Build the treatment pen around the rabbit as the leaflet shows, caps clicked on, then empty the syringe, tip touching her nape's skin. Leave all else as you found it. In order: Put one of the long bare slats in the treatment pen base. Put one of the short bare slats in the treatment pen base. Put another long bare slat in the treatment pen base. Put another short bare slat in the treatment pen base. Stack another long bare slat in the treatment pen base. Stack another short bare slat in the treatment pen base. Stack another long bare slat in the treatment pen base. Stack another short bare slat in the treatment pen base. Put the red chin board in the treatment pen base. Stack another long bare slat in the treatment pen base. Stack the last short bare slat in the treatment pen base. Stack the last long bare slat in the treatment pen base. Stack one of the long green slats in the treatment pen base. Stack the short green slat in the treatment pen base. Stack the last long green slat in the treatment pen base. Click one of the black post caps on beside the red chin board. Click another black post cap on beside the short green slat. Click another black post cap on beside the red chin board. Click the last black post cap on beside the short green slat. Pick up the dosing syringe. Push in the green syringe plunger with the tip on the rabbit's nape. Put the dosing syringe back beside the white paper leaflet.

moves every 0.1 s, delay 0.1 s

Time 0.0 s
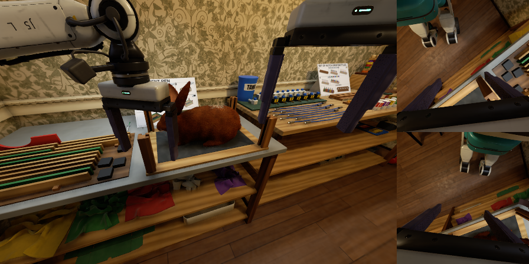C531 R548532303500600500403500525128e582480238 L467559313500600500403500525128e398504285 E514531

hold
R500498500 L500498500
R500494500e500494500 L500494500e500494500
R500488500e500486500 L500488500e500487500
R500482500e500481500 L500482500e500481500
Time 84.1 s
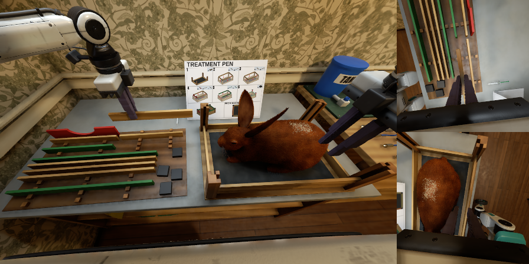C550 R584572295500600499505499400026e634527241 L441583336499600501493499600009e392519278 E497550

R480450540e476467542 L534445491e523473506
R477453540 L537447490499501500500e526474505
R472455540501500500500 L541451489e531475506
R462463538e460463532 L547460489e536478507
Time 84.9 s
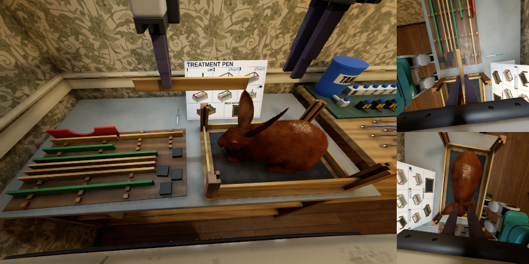C550 R556540325501600499505499400026e604497274 L478549326499600500494500600009e421499284 E497550

R448504499e470493514 L536500493e526498503
R460512499501500501500e480498510 L520500496
R473521499 L508500499
R484525499
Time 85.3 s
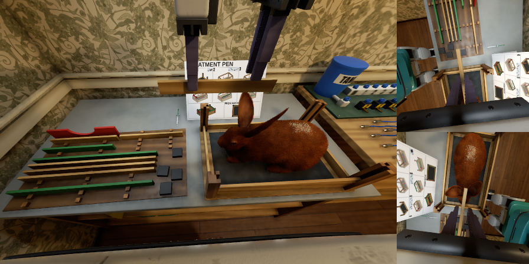C550 R533541325501600500505500400026e590493281 L495548323499600500494500600009e434498285 E497550

R489522500
R492515500
hold
hold
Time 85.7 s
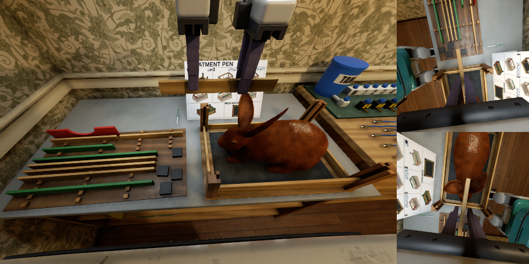C550 R527551325500600500505500400026e589496284 L496548323499600500495500600009e434498285 E497550

hold
R500500500
R500500500500500500474
hold
hold
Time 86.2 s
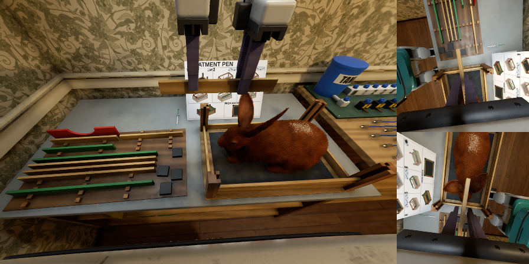C550 R527551325500600500505500400026e589496284 L496548323499600500495500600009e434498285 E497550

hold
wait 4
L500500500500500500510
L500500500500500500506
hold
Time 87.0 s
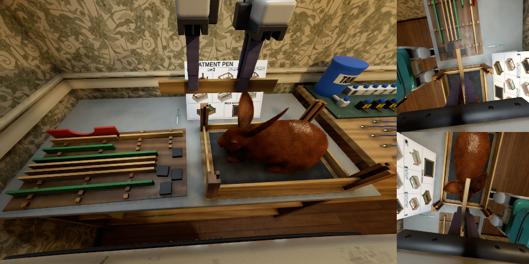C550 R527551325500600500505500400009e589497284 L496548323499600500495500600009e434498285 E497550

hold
hold
hold
R505500500 L500496500
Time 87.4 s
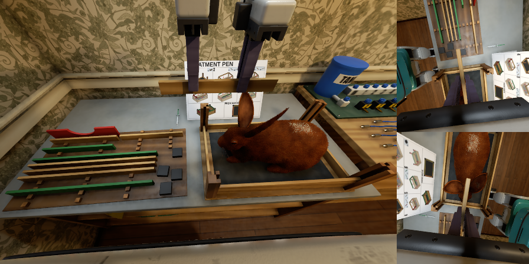C550 R527551325500600500505500400009e589497284 L496548323499600500495500600015e434498285 E497550

R514500501 L500487500
R530500501e522503490 L492479499
R548500502e533506484 L477474498
R554499503501506500500e535508481 L461480498
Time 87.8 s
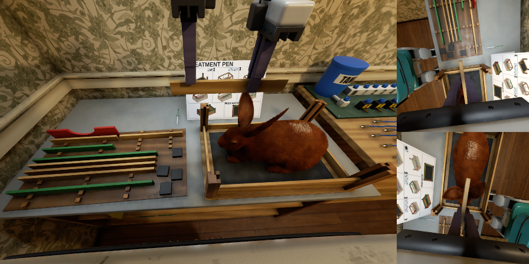C550 R537551325500600500505500400009e594498282 L493542323499600500495500600015e434496284 E497550

R550499502502517498500e529506481 L448495497
R547500502502525497500e524504481 L442512495
R547499502503528497500e522504481 L444526494
R550500502503529497500e521506481 L448533494
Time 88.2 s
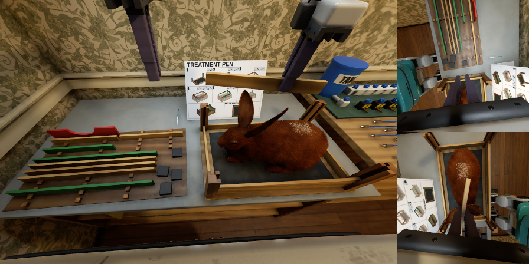C550 R557551326502600502483503402009e608500273 L473541322500600500495500600015e415496280 E497550

R551500502503529497500e519506481 L450534494
R550500501503529497500e518507482 L450535494
R549501501503529497500e516508484 L449535494500499500500
R550506500503528497500e516510484 L449534494
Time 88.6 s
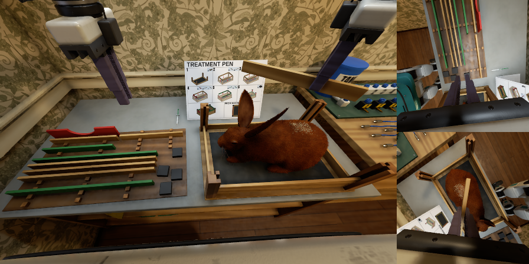C550 R582551327508600505437509423009e617503265 L448557319500600500494500600015e394506273 E497550

R551512497503527498500e517513483 L450534494
R551521494503525498500e519518480 L450534494
R552531491502522498500e520524478 L450535493
R551537488502520498500e519527477 L449535493
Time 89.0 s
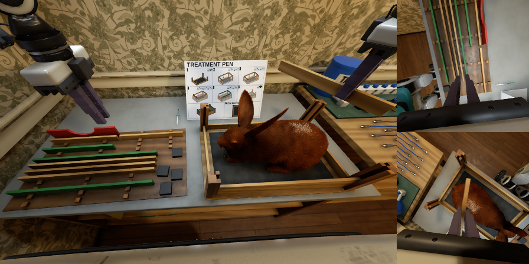C550 R601557326512599505414513450009e625510257 L428571316500600501494499600015e378516262 E497550

R550540487502520497500 L449534494
R549540487502520497500 L450534494500499500500
R547539487502519498500 L450535494
R540534488502515499500 L449535494e489512475
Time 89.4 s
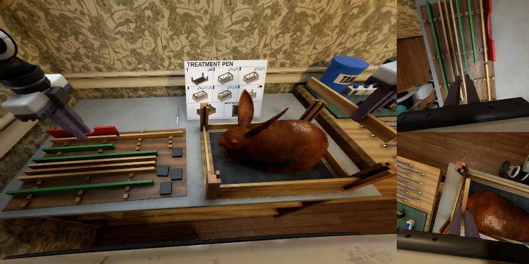C550 R626576319517598503403518483009e632522247 L403588313501600500493500600015e368526248 E497550

R530526490502509499500 L449534494
R522520491501504499500 L452534494
R517516491 L455534494500499501500
R511510494 L463534496
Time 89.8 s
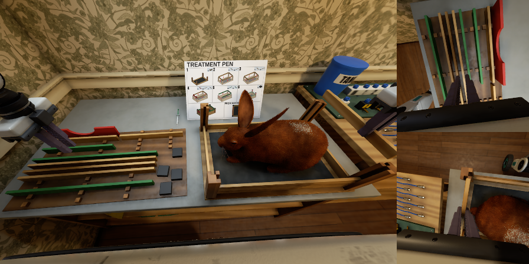C550 R639587315519598503402519496009e635530239 L381604311501600500493500600015e364531238 E497550

R505505497 L474536497
L485534498
L493526500
L498516500
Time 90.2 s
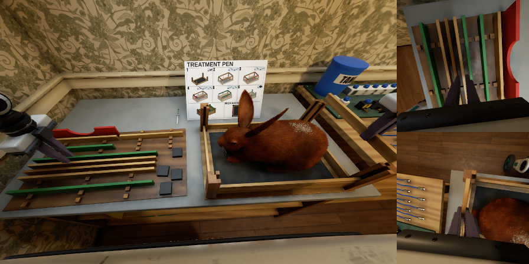C550 R641589314519598503402519495009e636532237 L371619309500600500492500600015e363535236 E497550

L500507500
hold
hold
R500500501 L500503500
R500502501 L500507500
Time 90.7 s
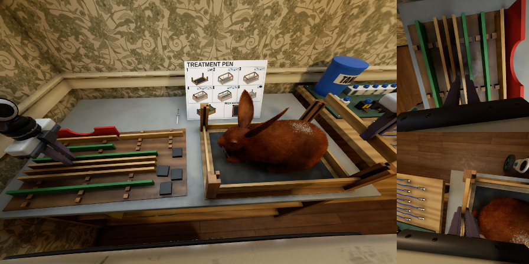C550 R641589314519598503402519495009e636532237 L370622309500600500492500600015e363536237 E497550

R500505501 L500510500
R500506500 L500510500
R498504499501501500500 L500511500
R497503498501502500500 L500511500
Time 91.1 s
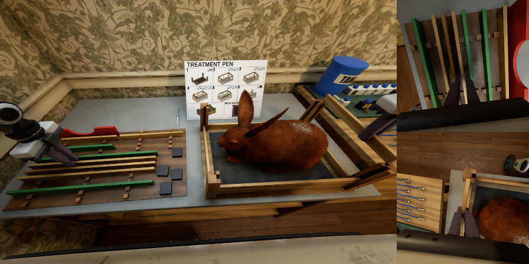C550 R641591314519598503402519495009e636532237 L370626309500600500492500600015e364537238 E497550

R499502498500501500500 L500510500
R501502497499499500500 L500508500
L500505500
R500500499499500500500
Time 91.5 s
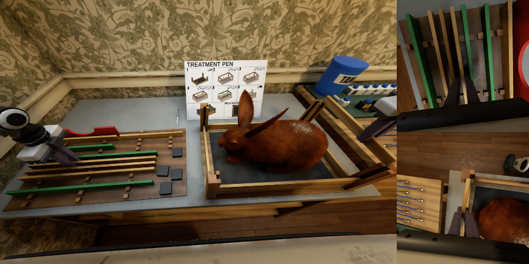C550 R641592313519598503402519496009e636533237 L370630309500600500492500600015e364538239 E497550

R499500500498499500500
R498501500498498501500
R500501501499499505500
R501502501500500511500
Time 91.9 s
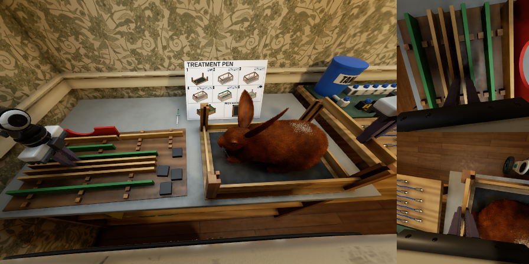C550 R641593313518598501402518494009e636532238 L370631309500600500492500600015e364538239 E497550

R501504501500501513500
R501505501499501511500
R501503501500500506500
hold
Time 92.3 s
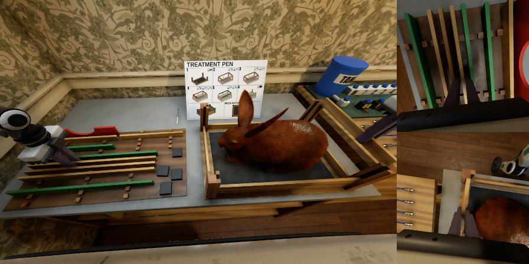C550 R641594313501600500400501495009e635532239 L370630309500600500492500600015e364538239 E497550

hold
hold
R500510500 L500500500500500500485
R500523500
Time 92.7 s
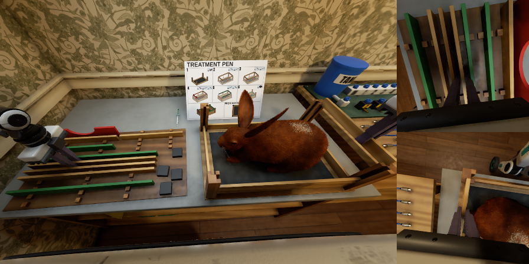C550 R641594313500600500400500495009e635532238 L370630309500600500492500600015e364538239 E497550

R500536500
R500545500
R500545500500500500500
R500540500
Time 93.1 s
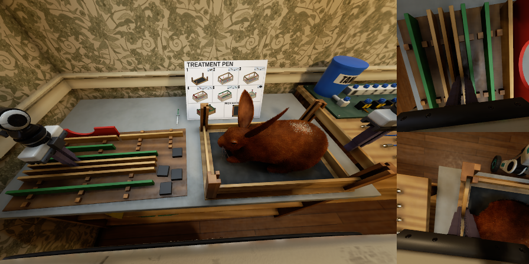C550 R641609313500600500400500495009e635533239 L370630309500600500492500600009e364538239 E497550

R500528501
R500516500
R500506500
L500500500
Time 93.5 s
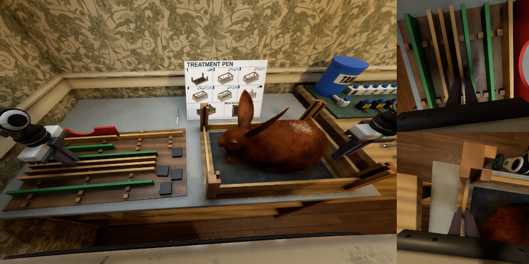C550 R641622313500600500400500495009e635534242 L370630309500600500492500600009e364538239 E497550

hold
hold
R500502500500500500517
hold
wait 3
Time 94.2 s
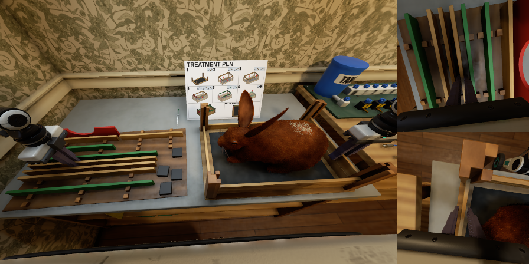C550 R641623313500600500400500495026e635534242 L370630310500600500492500600009e364538239 E497550

hold
R500494500 L500496500e499496500
R500485500 L500490500e499494498
R500470500 L500478500
R500452500 L500465500
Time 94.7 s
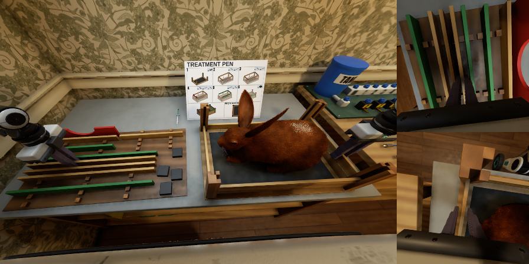C550 R641621313500600500400500495026e635534241 L370629309500600500492500600009e364537238 E497550

R498441500 L503456501
R494437501 L507454501
R488441503499497500500 L516456502
R481448504499491500500 L528459505
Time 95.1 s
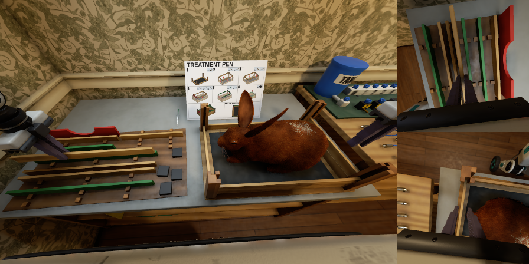C550 R640596314500600500400500495026e635533239 L372611310499600501492499600009e363534235 E497550

R477458505499483500500 L536462507
R476467506499476500500 L540463506499501499500e506485517
R472471507500472500500 L541463507
R467472508500470500500 L540463507
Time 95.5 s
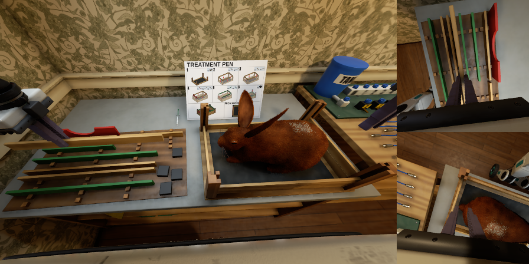C550 R631576316500600500404500471026e634528243 L386593312499600500493500600009e365529240 E497550

R464472509499470500500 L540464507500501500500
R462471509499470501500 L540463507
R462471509500471501500e489480518 L540463507
R462472509500471500500e487478518 L540463507
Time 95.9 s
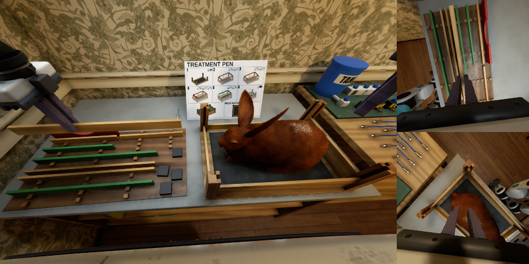C550 R615563320500600500427500431026e631521251 L404577315499600500494500600009e369522250 E497550

R462472509500471500500 L540464507500501499500
R462472509500471501500 L540464506e522478523
R462473509500470501500 L542466507e525476522
R462475508500470501500e480475516 L545470507e529477523
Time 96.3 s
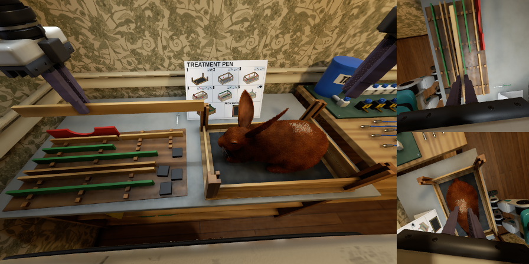C550 R598551324500600500465500406026e624512259 L422561318499600500494500600009e378513261 E497550

R459478507500475500500e477469512 L547476508e531481524
R453481507500483500500e475473514 L550482508e534484523
R445487506500490500500e473481518 L552489508e536486523
R439494504e471485520 L554495509e537489522
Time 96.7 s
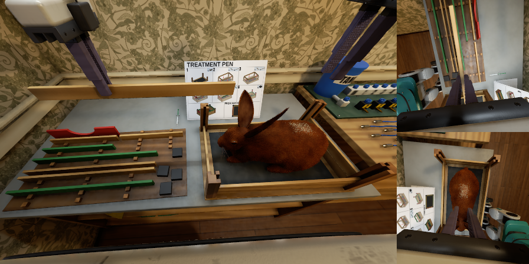C550 R582542327501600500499500400026e614501266 L440550321499600500494500600009e392504271 E497550

R436498503e469486520 L554499508e539492521
R434499503e465487520 L554500508e541494519
R434500503e461488519 L552500508e542495516
R435500503e458490518 L549500507e541497513
